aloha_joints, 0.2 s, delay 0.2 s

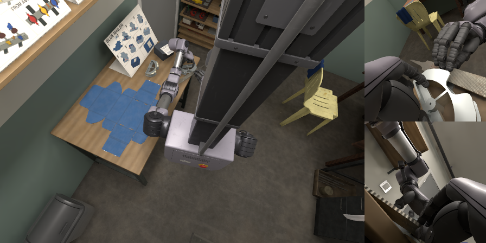R joints 33 -9 50 126 -62 -125, 648 75 838, 61 79 -6, -1 9 100, 0, tips 15 39 124, 21 53 125, 5 54 125, -11 54 121, -29 50 109. L joints 60 -2 54 33 -96 -57, 690 150 855, 0 0 -100, -38 92 -1, 52, tips 19 0 126, 24 -90 127, 5 -44 73, -11 -40 65, -27 -38 58. Torso joints 305. Base. Camera -300 98 1940, 43 -1 -90, 20 -97 10
[1.049, -0.039, 0.944, 0.569, -1.672, -0.996, 0.54, 0.019, 0.000, 0.126, 0.024, -0.090, 0.127, 0.005, -0.044, 0.073, -0.011, -0.040, 0.065, -0.027, -0.038, 0.058, 0.574, -0.148, 0.876, 2.207, -1.076, -2.184, 0.00, 0.015, 0.039, 0.124, 0.021, 0.053, 0.125, 0.005, 0.054, 0.125, -0.011, 0.054, 0.121, -0.029, 0.050, 0.109, 0.305, 0.000, 0.000, 0.000]

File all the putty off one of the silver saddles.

[1.038, -0.032, 0.947, 0.587, -1.665, -1.008, 0.63, 0.015, 0.004, 0.125, 0.025, -0.097, 0.126, 0.005, -0.044, 0.073, -0.011, -0.040, 0.065, -0.027, -0.038, 0.058, 0.577, -0.149, 0.874, 2.208, -1.075, -2.182, 0.00, 0.022, 0.075, 0.104, 0.019, 0.030, 0.112, 0.005, 0.043, 0.119, -0.011, 0.051, 0.120, -0.029, 0.050, 0.109, 0.305, 0.000, 0.000, 0.000]
